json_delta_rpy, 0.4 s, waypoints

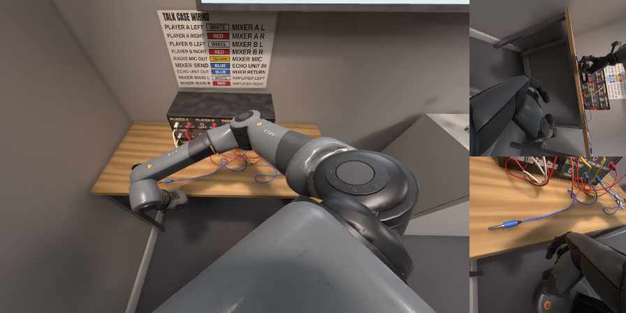R 446 28 815, 8 35 -93, 12 -93 -34, 13, tips 17 26 108, 26 67 109, 6 44 75, -13 41 67. L 84 144 738, 21 -96 20, -87 -9 49, 12, tips 17 -26 108, 26 -66 109, 6 -44 75, -13 -40 67. Base. Head -35 52. Camera 111 -43 1442, 50 -36 -79, -58 -82 0

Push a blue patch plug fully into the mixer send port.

{"right": {"position": {"x": 100.8, "y": -43.7, "z": 76.1}, "rotation": {"roll": -11.0, "pitch": -15.2, "yaw": 23.2}, "thumb": {"thumb_x": 0.3, "thumb_y": -0.6, "thumb_z": 0.5}, "index": {"index_x": -0.4, "index_y": -0.1, "index_z": -0.1}, "middle": {"middle_x": 0.0, "middle_y": 0.0, "middle_z": 0.1}, "ring": {"ring_x": -0.2, "ring_y": 0.0, "ring_z": -0.6}}, "left": {"position": {"x": -0.1, "y": 0.0, "z": 0.0}, "thumb": {"thumb_x": -0.1, "thumb_y": 0.2, "thumb_z": -0.4}, "index": {"index_x": 0.5, "index_y": -0.8, "index_z": 0.0}, "middle": {"middle_x": 0.0, "middle_y": 0.0, "middle_z": 0.1}, "ring": {"ring_x": 0.0, "ring_y": 0.0, "ring_z": -0.1}}}
